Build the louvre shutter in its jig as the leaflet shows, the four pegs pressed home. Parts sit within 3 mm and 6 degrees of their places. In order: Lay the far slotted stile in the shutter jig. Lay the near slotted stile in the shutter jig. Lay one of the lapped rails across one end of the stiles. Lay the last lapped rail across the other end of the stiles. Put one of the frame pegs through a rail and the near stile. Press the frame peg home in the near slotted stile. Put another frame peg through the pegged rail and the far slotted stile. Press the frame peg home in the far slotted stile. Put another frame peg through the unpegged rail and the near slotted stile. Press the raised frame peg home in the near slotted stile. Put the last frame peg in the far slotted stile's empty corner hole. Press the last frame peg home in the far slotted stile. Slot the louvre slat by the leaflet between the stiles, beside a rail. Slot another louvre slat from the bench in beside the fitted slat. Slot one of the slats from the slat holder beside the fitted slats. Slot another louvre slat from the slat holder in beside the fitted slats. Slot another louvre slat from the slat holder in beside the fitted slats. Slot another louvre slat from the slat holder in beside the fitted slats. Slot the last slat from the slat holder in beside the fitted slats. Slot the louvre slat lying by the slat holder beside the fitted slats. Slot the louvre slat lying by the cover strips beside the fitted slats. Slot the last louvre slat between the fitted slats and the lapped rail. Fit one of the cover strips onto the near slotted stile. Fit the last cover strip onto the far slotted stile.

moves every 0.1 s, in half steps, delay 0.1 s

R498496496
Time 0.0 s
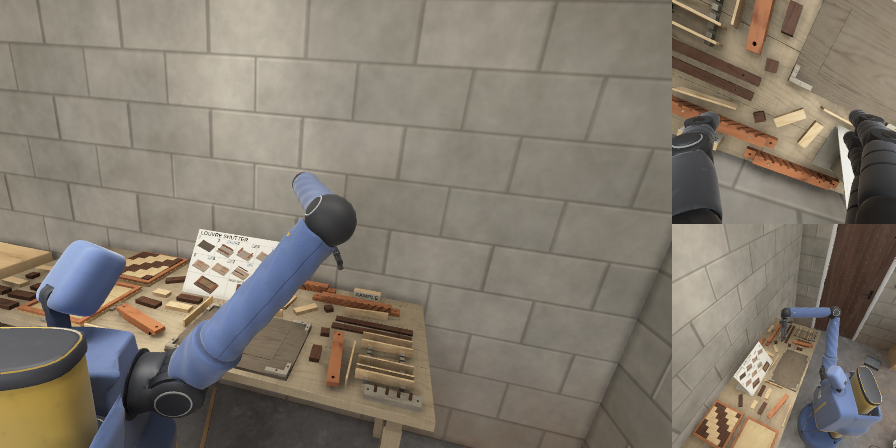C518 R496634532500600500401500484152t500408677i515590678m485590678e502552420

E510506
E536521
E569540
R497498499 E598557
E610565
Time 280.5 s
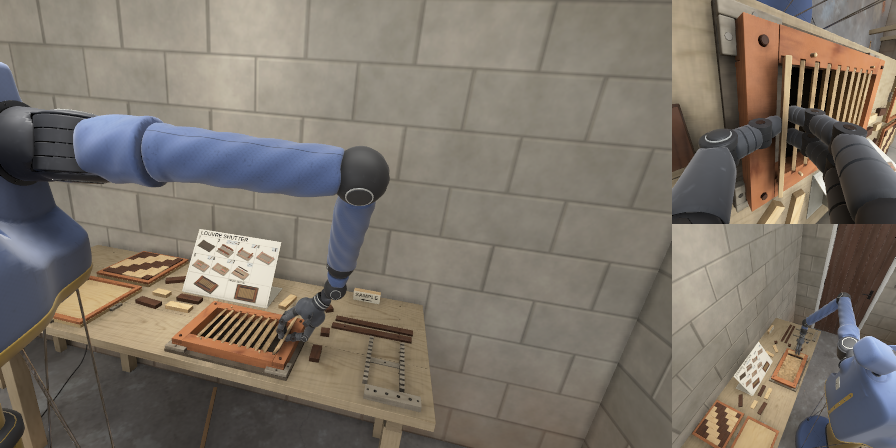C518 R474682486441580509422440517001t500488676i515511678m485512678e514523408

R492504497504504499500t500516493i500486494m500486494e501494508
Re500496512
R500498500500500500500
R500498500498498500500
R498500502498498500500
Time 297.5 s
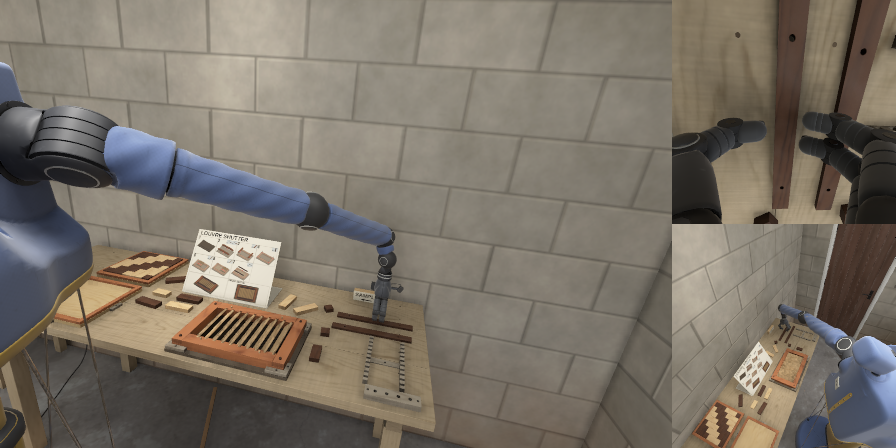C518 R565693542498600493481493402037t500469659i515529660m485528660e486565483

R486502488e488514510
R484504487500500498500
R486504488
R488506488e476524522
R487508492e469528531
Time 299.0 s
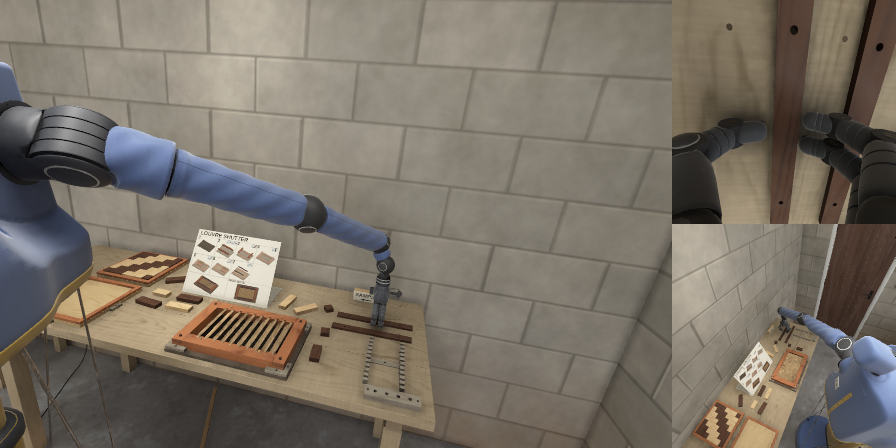C518 R564700542498600493481493402037t500470659i515529660m485529660e484568485

hold
hold
Rt500505500i500495500m500495500
hold
Ri500495500m500495500
Rt500503500i500495500m500495500
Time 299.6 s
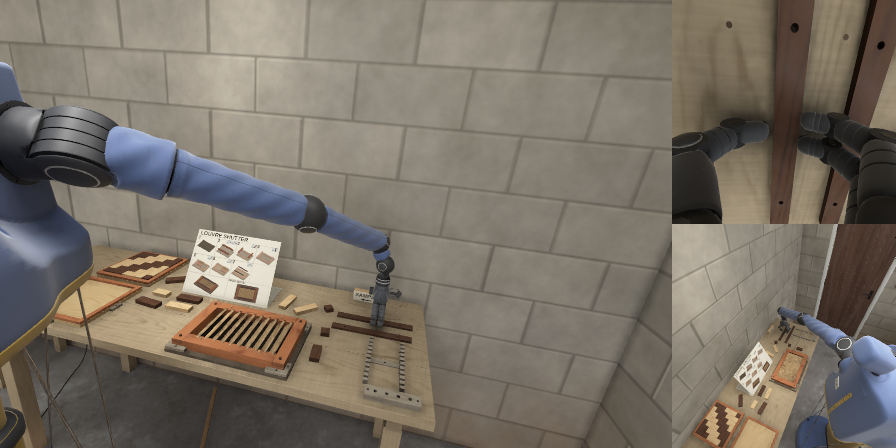C518 R564699542499600493481493402029t500474659i515525660m485525660e484567485

Ri500495500m500495500
Rt500503500i500495500m500501500
Rt500501498i500498499m500498499
R487496490
R488498488t500503498i500497498m500496499
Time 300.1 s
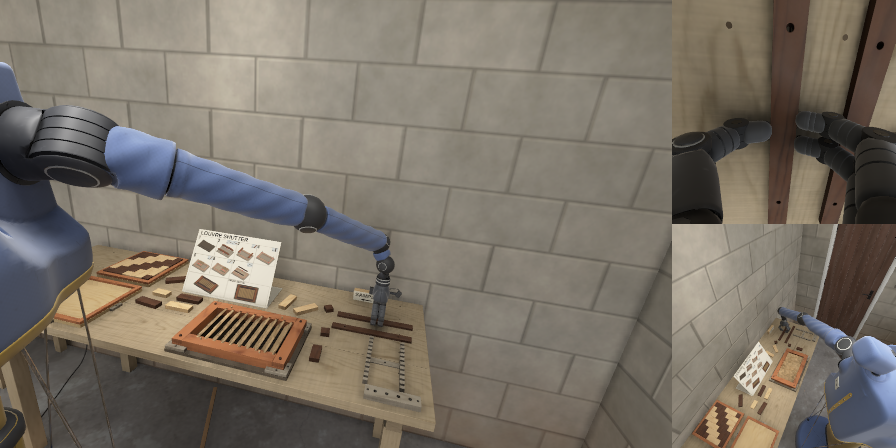C518 R564699542499600493481493402025t500475658i515522660m485522660e484567485

Ri500497499
hold
Rm500498500
hold
R487498490
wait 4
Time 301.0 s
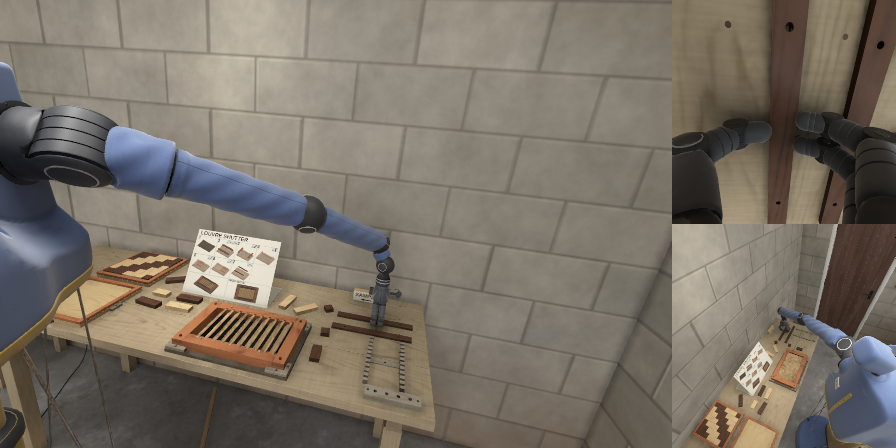C518 R564699542498600493481493402024t500475658i515521660m485521660e483568485

hold
R487476490e514486488
R484460487e542458464
R474454475i500497499m500497499e557446436
R456460473t500503499m500496499e551460435
R450460472t500504499i500496499e540472440
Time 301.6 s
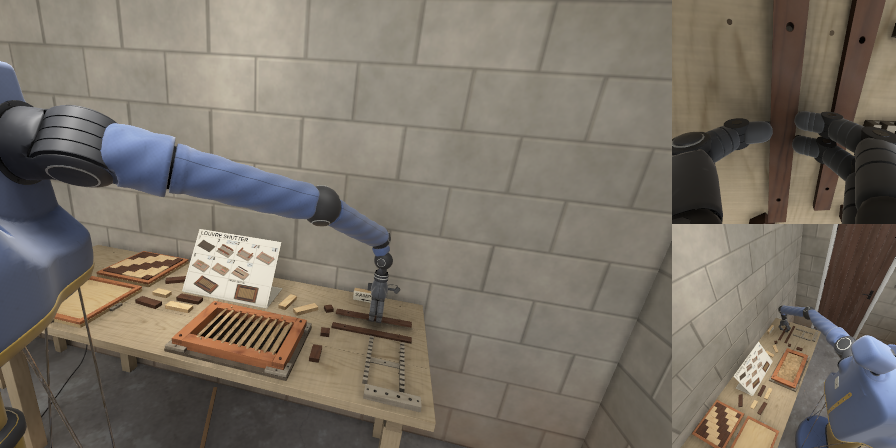C518 R560692539500600493481493402023t500476658i515521660m485521660e498553468

R444464473t500505498e531476444
R434464469i500495498m500495498
R421466465t500507497
R409468459
R402470454i500494497m500494497
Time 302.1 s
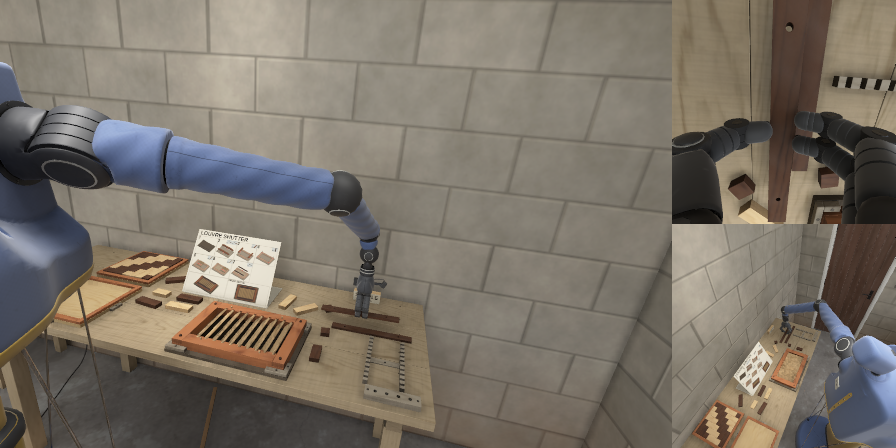C518 R541684531500600493481494402022t500476659i515520660m485520660e508539449

R399474451t500508496i500493497m500493497
R398478453
R398482455t500509496m500492497
R398486453
R396488453t500510495i500492497m500492496
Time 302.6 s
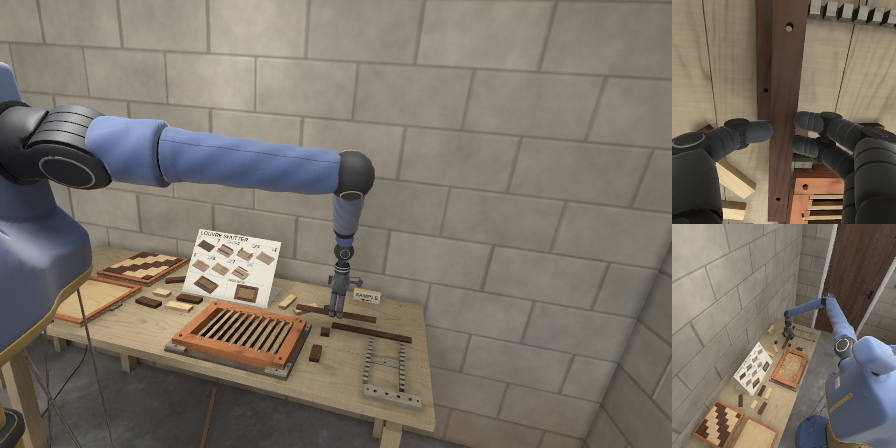C518 R514679519500600494481494402022t500476659i515520660m485520660e512526437

R396488453
R396490453t500511494i500491496m500491496
R396492453
R398494455t500512493m500490495
R398494453
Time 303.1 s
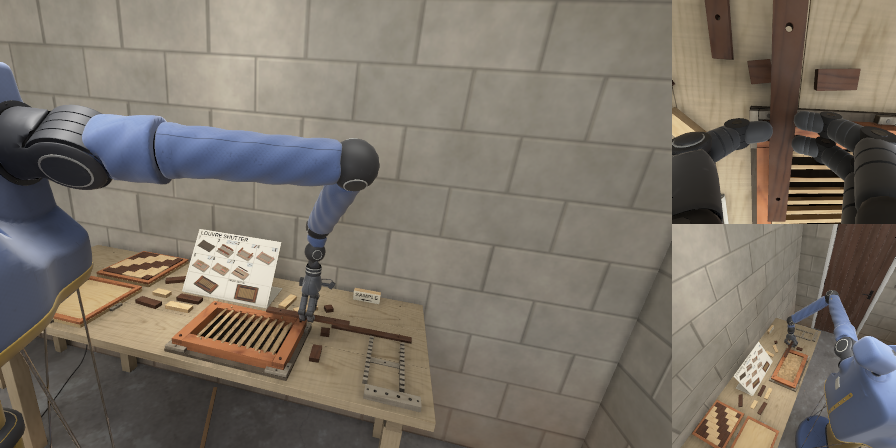C518 R487677507499600494481494402022t500476659i515520660m485520660e512520432

R398496453t500513493i500490495
R396498453
R396498453t500514492i500489495m500489494
R396500453500502502500
R396504453t500515491i500488494m500488494
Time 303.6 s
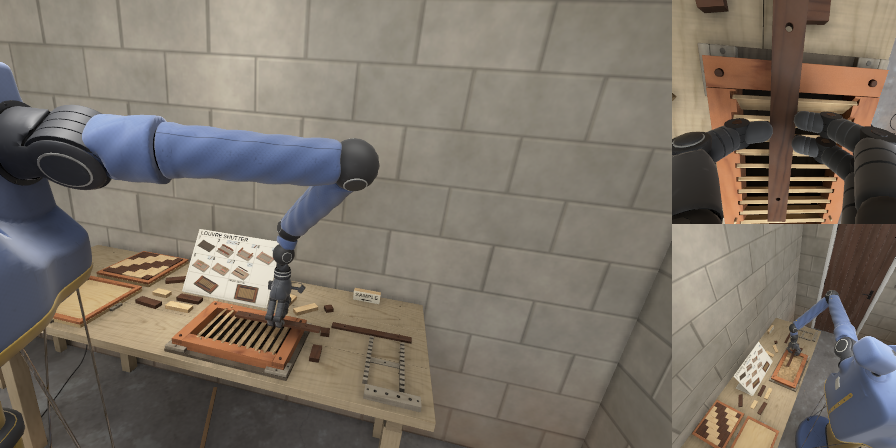C518 R460677494499600494480494402022t500476659i515520660m485520660e512521433

R396508453
R396512453
R402516454t500517491i500487494m500487494
R417518462
R438514472t500518490m500486493
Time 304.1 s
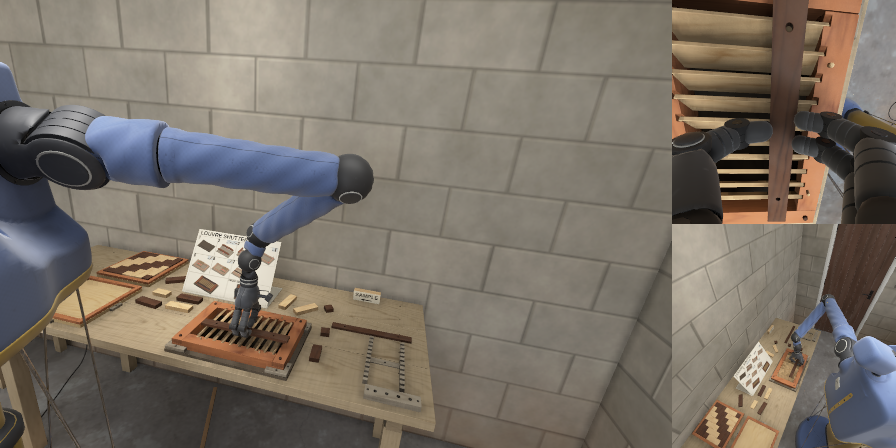C518 R435681483498600494480494402022t500476659i515520661m485520661e511533440

R466506484500500502500t500518489i500486493
hold
Ri500485492m500485492
Rt500519488m500484492
hold
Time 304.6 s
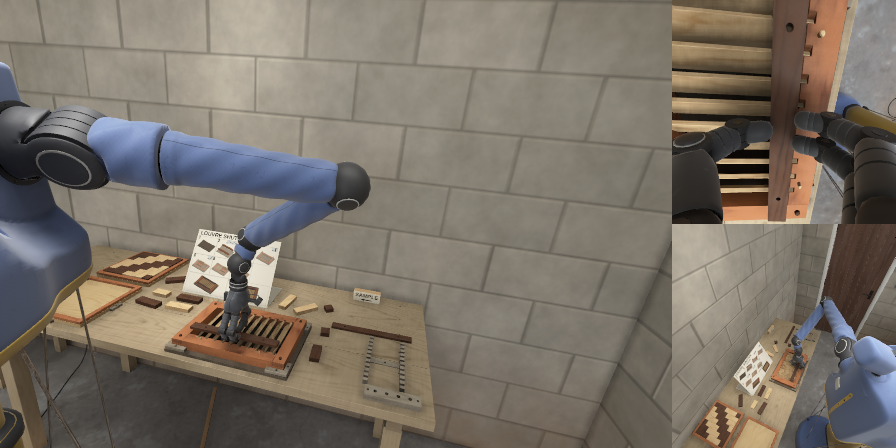C518 R431683481498600493480493402022t500476659i515520661m485520661e510535441

R498498498
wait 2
R496496485502500498500
R494496473504500499500
R492496464504500499500
R492496464504500501500
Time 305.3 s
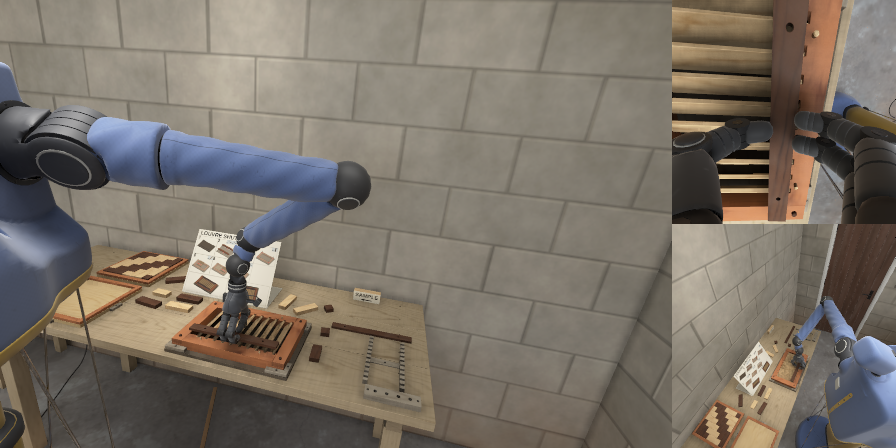C518 R430683478498600495480495402022t500476659i515520661m485520661e511533440

R493500468504500501500
R496502477504500501500
R496500485
R497498493
hold
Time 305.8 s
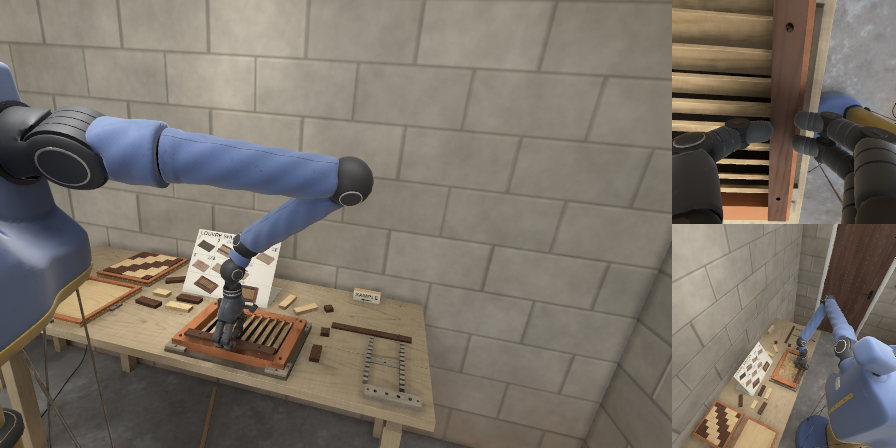C518 R429683472498600498480497402022t500476659i515520661m485520661e511531438

hold
R498498498
R498502498
R498504498
R498506498
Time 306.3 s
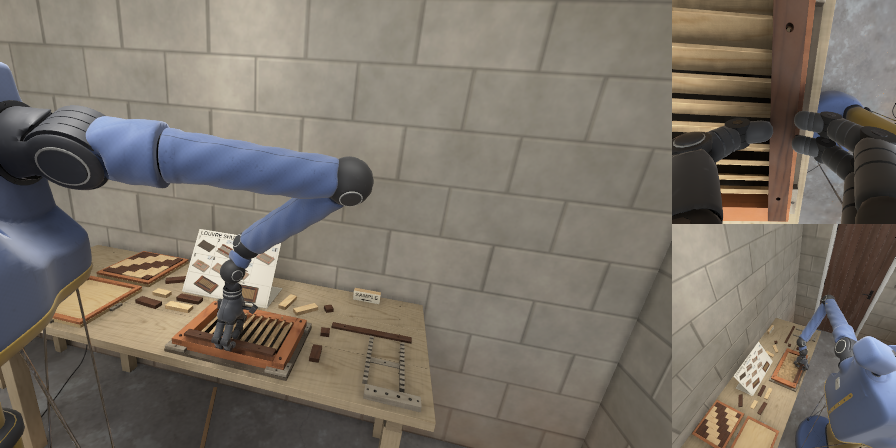C518 R429684472498600498480497402022t500476659i515520661m485520661e511532438

R498506498
R498506498
R498506498
R498506498
R498506498
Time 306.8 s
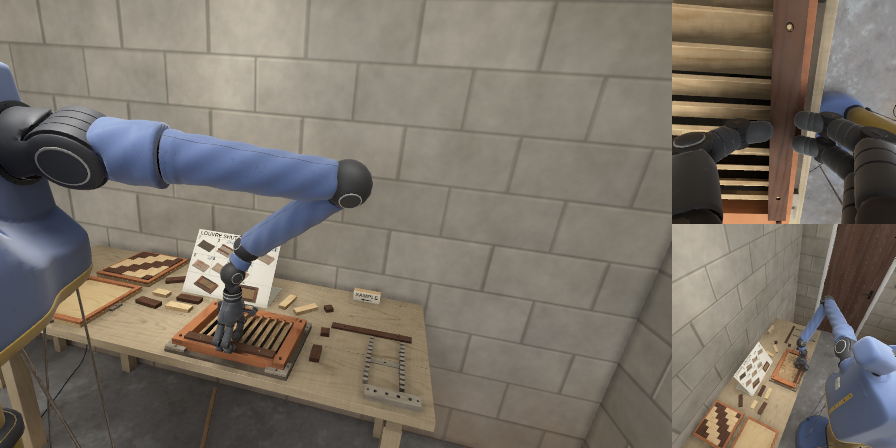C518 R429686472498600498480497402022t500476659i515520660m485520661e511533439

R498496498
hold
hold
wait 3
Rt500514492i500490496m500489495
Rt500503498i500497499m500497499
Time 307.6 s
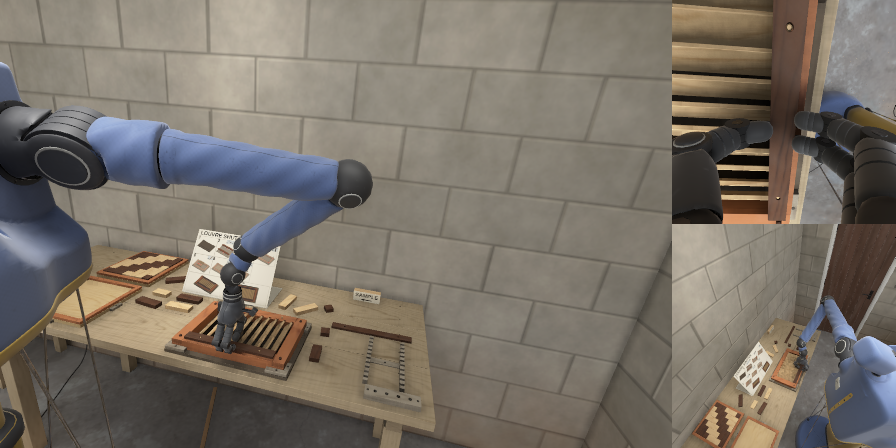C518 R429686472498600498480497402022t500476659i515520660m485520661e511533439

R498498498t500499500i500501500m500501500
Rt500497500i500503500m500503500
Rt500496500i500504500m500504500
Rt500493500i500507500m500508500
Rt500493500i500508500m500509500
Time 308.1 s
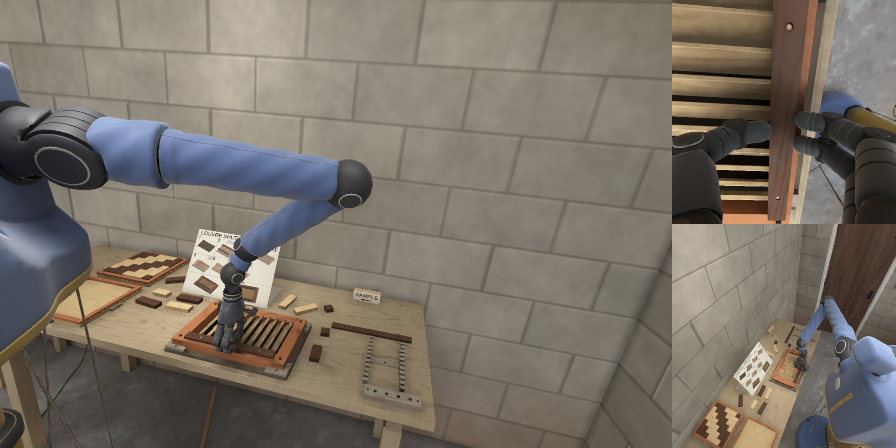C518 R429686472498600498480497402028t500473659i515523661m485523661e511533439

Rt500496499m500506499
hold
hold
hold
Ri500500499
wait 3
R502478500500502500500t500501500m500499500
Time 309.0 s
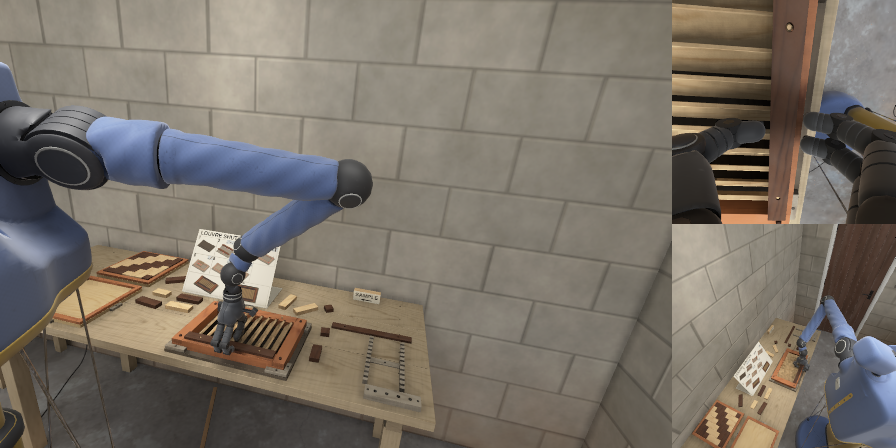C518 R429686472498600498480497402040t500468658i515530660m485530660e511533439

R510460504500506500500t500503499i500498499m500498499
R523464508500518500500t500501500i500499500m500499500
R534482514498530500500t500503500i500498500m500498500
R545494520498536500500t500500501i500500501m500500501
R549496520500538502500
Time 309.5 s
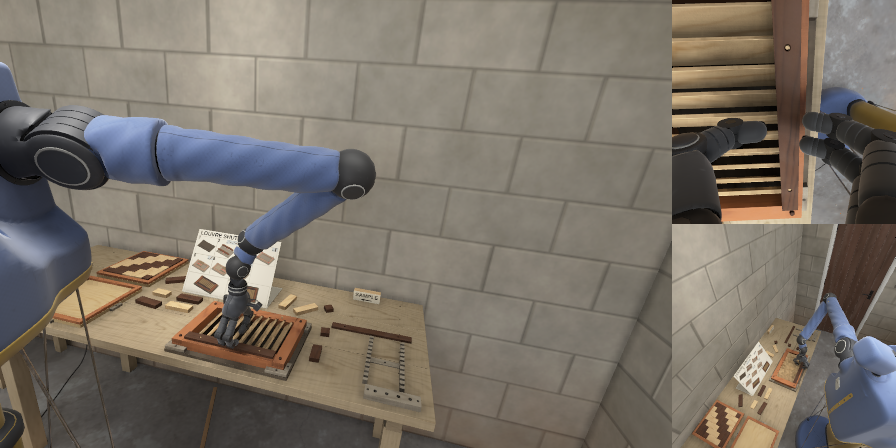C518 R435680475498600497465497407036t500470658i515529660m485529660e512525435

R553496521500540500500
R552496519500540500500
R551498521500538500500
R552496519500538500500
R550498518500538500500
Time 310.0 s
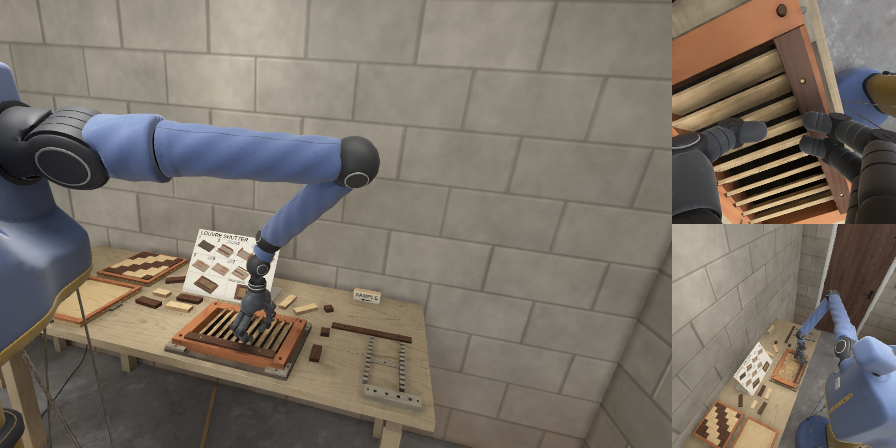C518 R450681481496600498434496425037t500470659i515529660m485529660e512517431

R551498521500540500500
R552498519500540500500
R551498521500538500500
R551498521500538500500
R551498521500540498500
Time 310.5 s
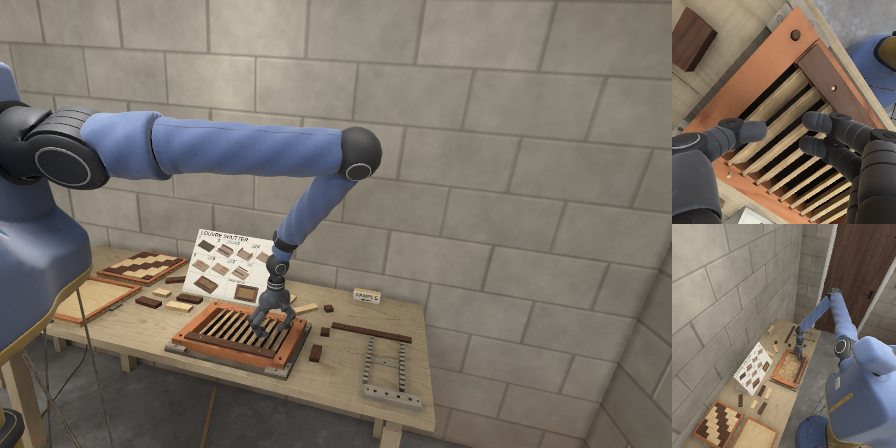C518 R464681486495600498412495453037t500470659i515529660m485529660e512513429

R552498519500538498500
R552498519500538500500
R552500519500540500500
R551500521500540500500
R551500521500538500500
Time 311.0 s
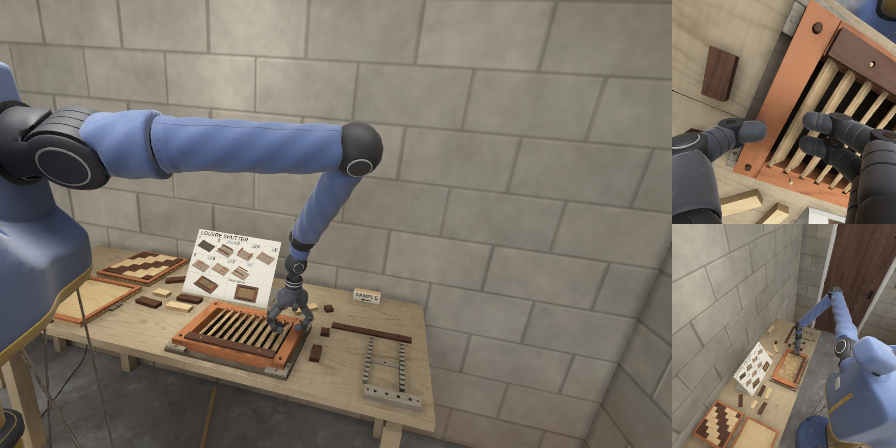C518 R478681492495600499401495488037t500470659i515529660m485529660e512512428

R551500521500538500500
R549500520500538498500
R549500520500540498500
R550500518500540500500
R552502519500538500500
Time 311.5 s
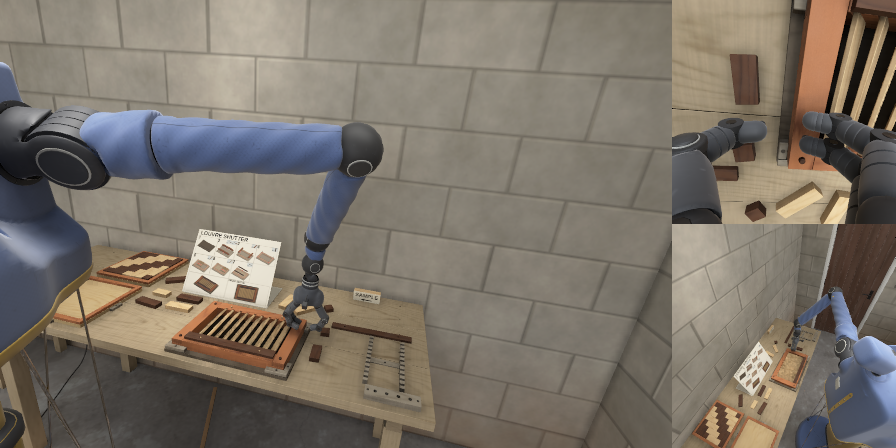C518 R492682498495600501403495524037t500470659i515529660m485529660e513512428

R551502521500538500500
R551502521500538498500
R552500519502540498500
R552502519502540498500
R552502519500540500500
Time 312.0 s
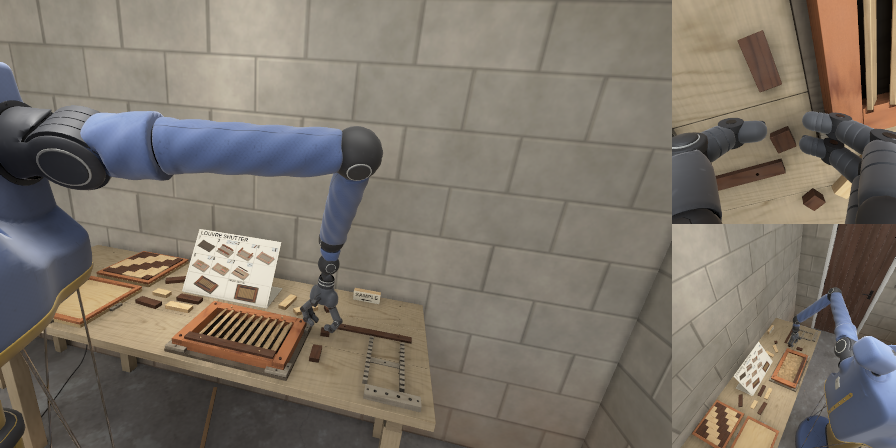C518 R506684504496600503418495557037t500470659i515529660m485529660e513514429

R549504520500538500500
R549504520500538500500
R550504518500538498500
R552504519500540498500
R549504520502540498500
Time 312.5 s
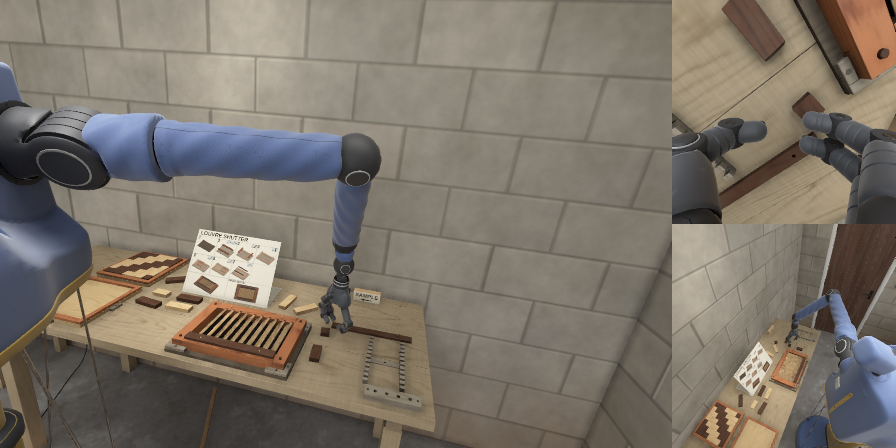C518 R520686510497600503443495582037t500470659i515529660m485529660e512519432

R549506520502538498500
R550506518500538500500
R552506519500540500500
R549508520502540498500
R547508520502538498500
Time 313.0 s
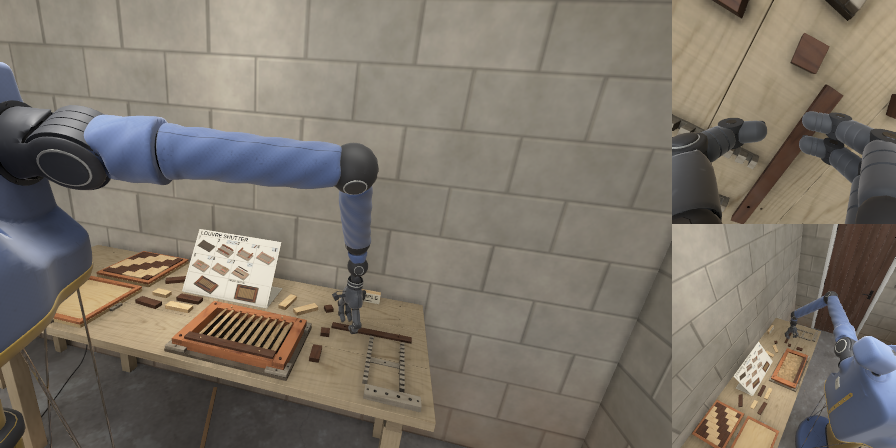C518 R534688516498600505477495597037t500470659i515529660m485529660e512525435

R550508518500538498500
R549510520500538498500
R547510520500538498500
R538508514500530498500
R527504508500522498500
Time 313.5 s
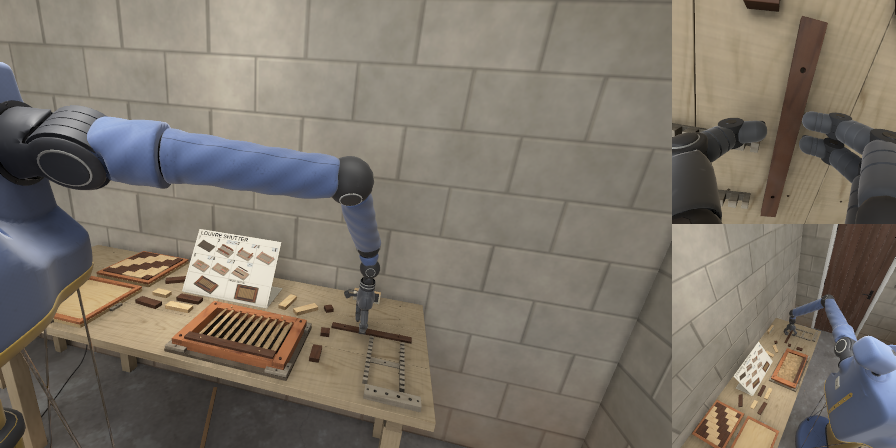C518 R547692521500600505511495599037t500470659i515529660m485529660e510533440

R513500504502512498500
hold
hold
R498496498500500500500
hold
